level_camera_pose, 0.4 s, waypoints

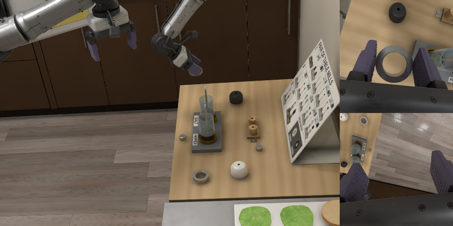R -222 664 1273, 0 100 0, -89 0 -45, 94. L -16 1098 1882, 70 71 5, 7 0 -100, 55. Base. Camera 2127, -6 57 82, 99 11 0
R444666568500600500411500455094 L496775720570571505507500400055 B500500500

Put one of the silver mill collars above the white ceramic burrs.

L502765690570571491487500401045
